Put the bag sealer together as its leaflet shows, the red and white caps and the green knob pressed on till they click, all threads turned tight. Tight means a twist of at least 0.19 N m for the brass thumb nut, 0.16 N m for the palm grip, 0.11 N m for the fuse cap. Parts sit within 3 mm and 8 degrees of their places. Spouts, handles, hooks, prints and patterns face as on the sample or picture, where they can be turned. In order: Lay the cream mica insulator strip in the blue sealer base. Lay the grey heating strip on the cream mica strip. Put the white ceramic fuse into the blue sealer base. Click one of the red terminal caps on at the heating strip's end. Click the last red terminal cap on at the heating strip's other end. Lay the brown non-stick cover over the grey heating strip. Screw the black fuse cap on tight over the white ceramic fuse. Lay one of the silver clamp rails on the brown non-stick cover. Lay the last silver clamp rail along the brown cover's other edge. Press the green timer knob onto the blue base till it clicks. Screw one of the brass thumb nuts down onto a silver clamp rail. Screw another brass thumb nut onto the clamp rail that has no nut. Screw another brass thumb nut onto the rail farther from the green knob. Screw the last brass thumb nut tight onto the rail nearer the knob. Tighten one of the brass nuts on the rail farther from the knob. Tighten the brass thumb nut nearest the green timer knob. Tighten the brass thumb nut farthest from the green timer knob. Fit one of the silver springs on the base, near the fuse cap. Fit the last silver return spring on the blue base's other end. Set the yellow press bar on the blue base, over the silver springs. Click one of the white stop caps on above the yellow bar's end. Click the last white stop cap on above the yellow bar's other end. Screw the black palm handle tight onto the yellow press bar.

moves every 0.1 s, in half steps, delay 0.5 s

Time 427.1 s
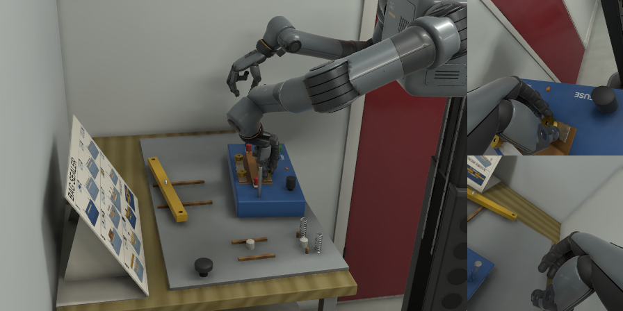C526 R514659693499600500400499498027t517525623i525568624m506569624r487540566e624632718 L528690618500600501446500416011t523466623i525435625m506443623r486457556e552598533

L511484500499498502500m500499500
L511486500499496502500t500501499i500499499m500499499
L510488498499478502500t500501500i500498500m500498499
L506496496499452502500t500502499i500496500m500497499e503470473
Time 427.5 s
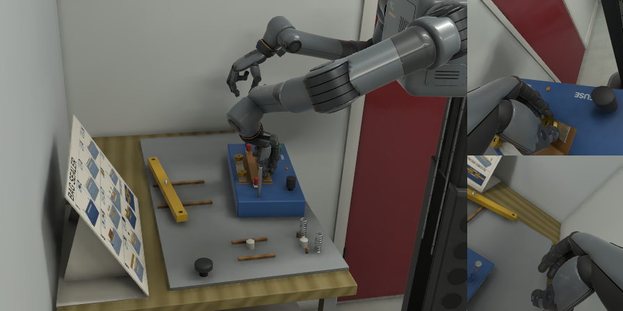C526 R514659693499600500400499498027t517525623i525568624m506569624r487540566e624632718 L528690618500600501446500416011t523466623i525435625m506442623r486457556e552598533

L502500496500436500500t497505500m500492500r500502504e497452479
L497502497500434500500t496505500i500499499m500491500r500503506e505472474
L498500499500440500500t495503501m500492501r500502507
L503498503503444499500m500498501r500501506e544554452
